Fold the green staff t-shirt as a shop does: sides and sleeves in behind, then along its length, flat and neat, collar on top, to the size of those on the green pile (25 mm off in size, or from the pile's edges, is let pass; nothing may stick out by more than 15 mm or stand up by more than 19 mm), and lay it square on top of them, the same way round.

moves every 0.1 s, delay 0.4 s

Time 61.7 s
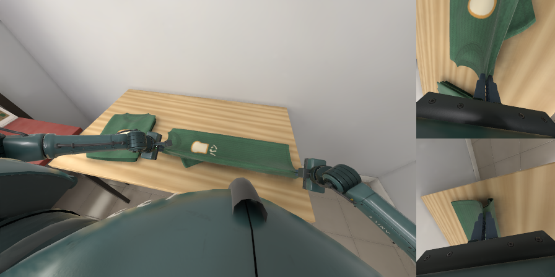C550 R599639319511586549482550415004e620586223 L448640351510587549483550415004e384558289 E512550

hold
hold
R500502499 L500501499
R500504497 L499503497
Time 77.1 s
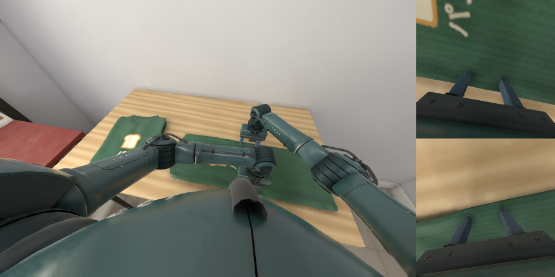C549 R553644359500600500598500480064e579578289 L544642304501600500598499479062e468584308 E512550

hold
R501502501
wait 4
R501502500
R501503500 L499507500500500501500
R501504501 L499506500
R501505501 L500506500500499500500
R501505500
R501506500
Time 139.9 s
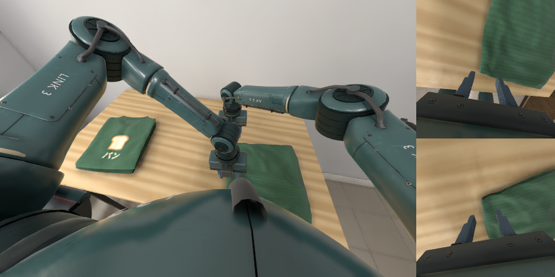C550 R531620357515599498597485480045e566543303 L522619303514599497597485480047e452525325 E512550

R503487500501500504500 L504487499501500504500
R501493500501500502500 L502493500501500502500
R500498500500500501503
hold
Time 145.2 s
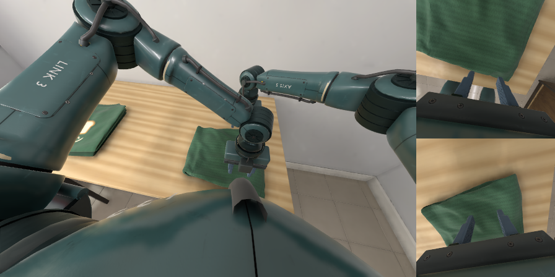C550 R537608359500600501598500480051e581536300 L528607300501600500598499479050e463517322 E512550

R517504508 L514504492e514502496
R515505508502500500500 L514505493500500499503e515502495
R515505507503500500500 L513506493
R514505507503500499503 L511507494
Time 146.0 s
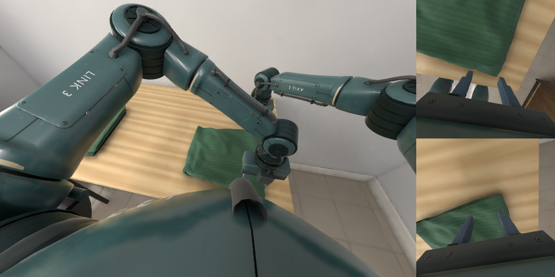C550 R551611366502600508598500480054e587538298 L540610294502600500598498479056e475521319 E512550

R507513503 L505512497
R506513503 L504512497
R505512502 L503511497
R504510501 L503510498
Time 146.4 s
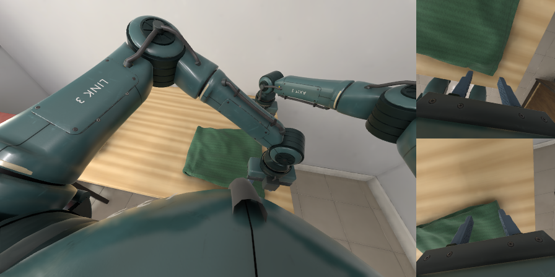C549 R556614368502599510598500480057e587540298 L544614291502600500598498479056e480524318 E512550

R502507501 L502507499
R501504501 L501504500
L500501500
hold
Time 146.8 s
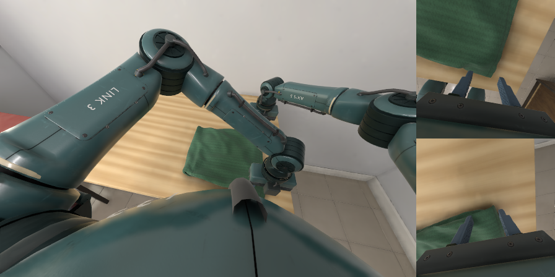C550 R559620369502599510598500480057e586544298 L546619290503600500598498479056e483528317 E512550

hold
hold
hold
hold
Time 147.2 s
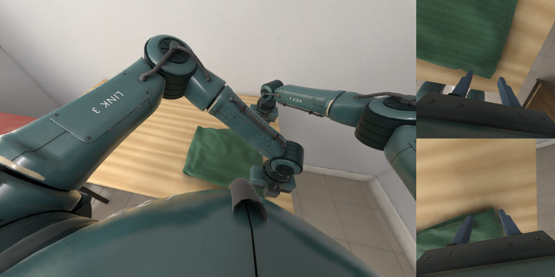C550 R560622370502599510598500480057e586545298 L546621289503600500598497479056e484529317 E512550

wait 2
R499502500 L500502500
R499504500 L499504500e500507501
R499506500 L499506500e499512502
R500507500 L499507500e498510502
R500509500 L498508500e499508501
R499509500 L498509500
R499509500 L499509500
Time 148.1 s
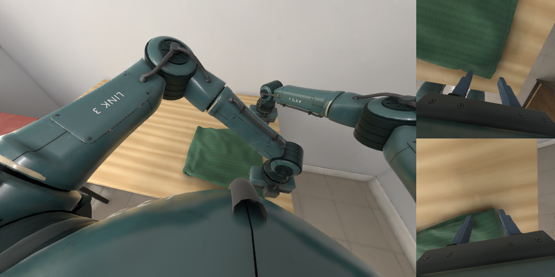C549 R560623370502599510598500480057e586546298 L546622290503600500598497479056e483531317 E512550

R499509500 L500508500
R499509500 L499508500
R499508500 L499508500e499511502
R500507500e498503499 L499507500e497514502
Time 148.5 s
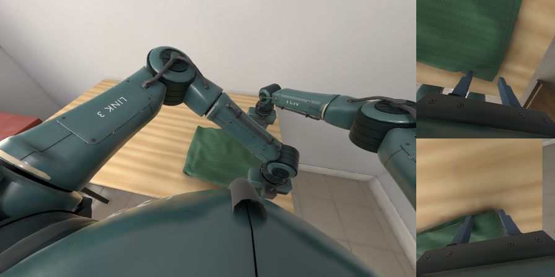C550 R559626370502599510598500480057e585548298 L545625290503600500598497479056e483534317 E512550

R500506499500500500497e499501500 L499505500500500501500e496511500
R500505499 Le500506500
hold
hold
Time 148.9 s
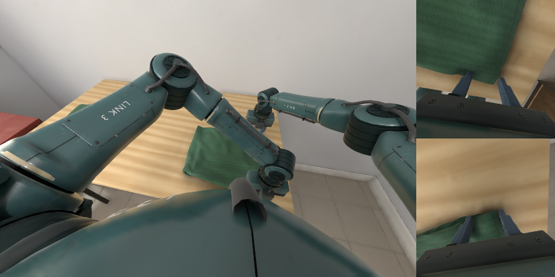C549 R559630370502599510598500480057e583550299 L545629290503600500598497479056e483537318 E512550

hold
hold
R501504499500500499503
hold
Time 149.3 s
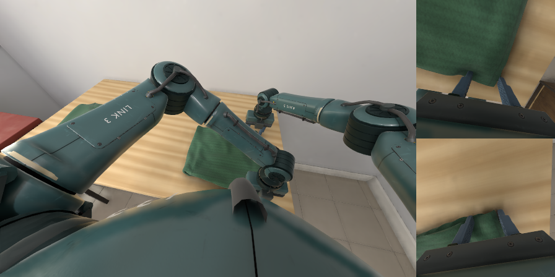C549 R559630370502599511598500480054e583550299 L545629290502600500598498479056e482540318 E512550

hold
R500505499499500499497
hold
hold
hold
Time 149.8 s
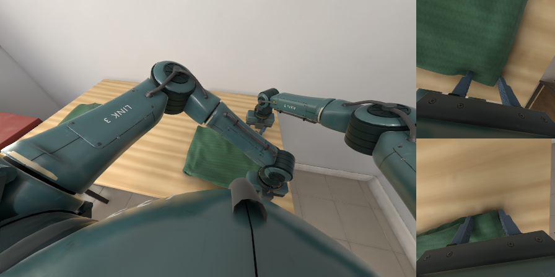C549 R559630370502599511598500480057e584549299 L545629290502600500598498479056e482540318 E512550

hold
hold
R501504499500500499503
hold
hold
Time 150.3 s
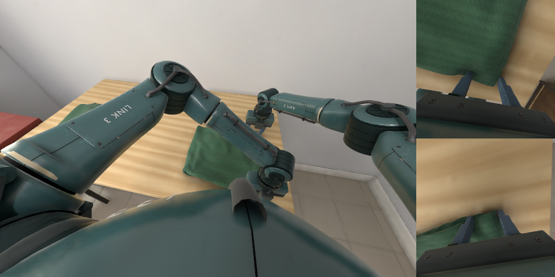C549 R559630370502599511598500480054e583550299 L545629290502600500598498479056e482540318 E512550

R500505500499500499497
hold
R500504499500500500490
hold
R503504499499500499510
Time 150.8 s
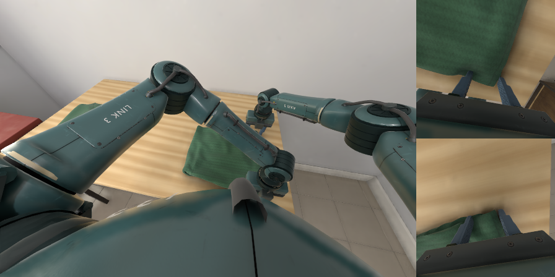C549 R559630370502599511598500480057e584549299 L545629290502600500598498479056e482540318 E512550

hold
hold
R500504499500500499500
hold
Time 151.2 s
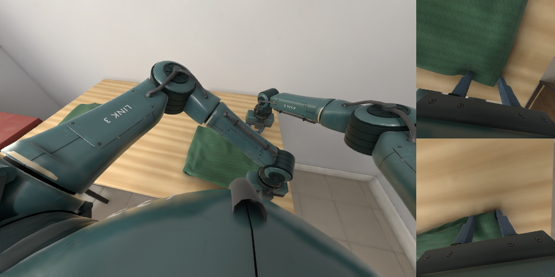C549 R558630370501599511598501480046e584550298 L545629290502600500598498479056e482540318 E512550

hold
hold
hold
hold
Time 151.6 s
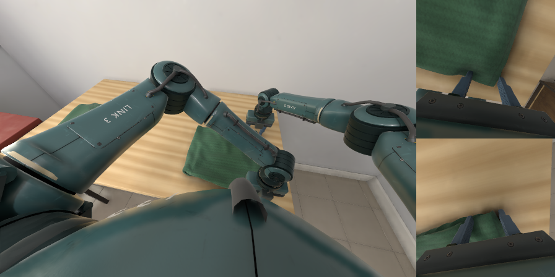C549 R559630370501599511598501480056e584550299 L545629290502600500598498479056e482540318 E512550

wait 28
R500500499
R500496499
R500492499 L500501500
R501488499 L500501500
R502490498
R502494497 L500502500
R502498496
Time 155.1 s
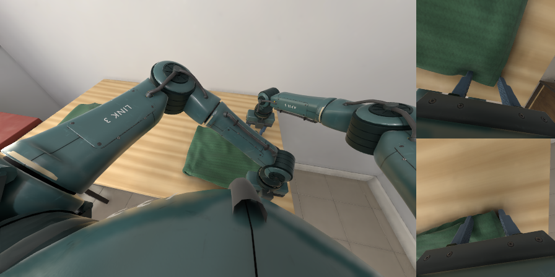C550 R559629370502599510598500480056e584549298 L545629289502600500598498479056e482540318 E512550

R501500495
R500502497 L500501500
R500504499 L500502500
R500505500
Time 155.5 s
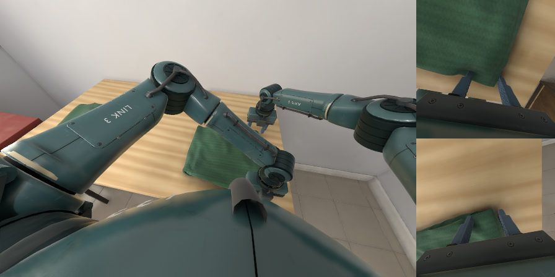C549 R559625369502599510598500480056e586546298 L545630289502600500598498479056e482540318 E512550

R500506500 L500502500
R500506500
R500505500
R500503500
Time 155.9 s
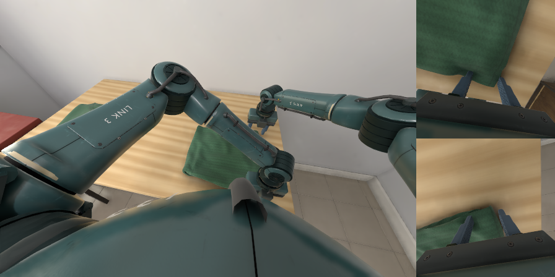C549 R560625367502599510598500480056e588546297 L545630289502600500598498479056e482540318 E512550

hold
hold
hold
hold
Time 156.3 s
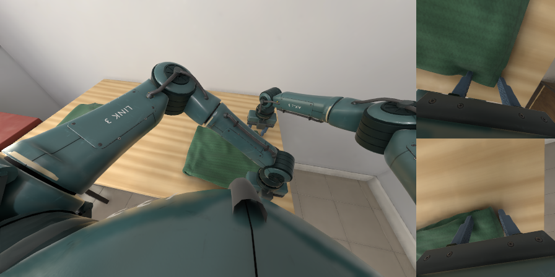C549 R560628367502599510598500480056e587547297 L545630290502600500598498479056e482540318 E512550

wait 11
R500501500500500500496 L500502500500500499496
R500501500500500500492 L500503500500500499490
hold
hold
R501501500
hold
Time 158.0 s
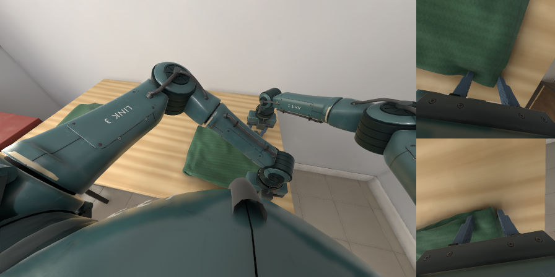C549 R560628367502599510598500480049e587547297 L545630290502600501598498479049e482540318 E512550

hold
L501502500499500500503
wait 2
R500500500500500500497 L500502500500500499497
R500501500500500500509
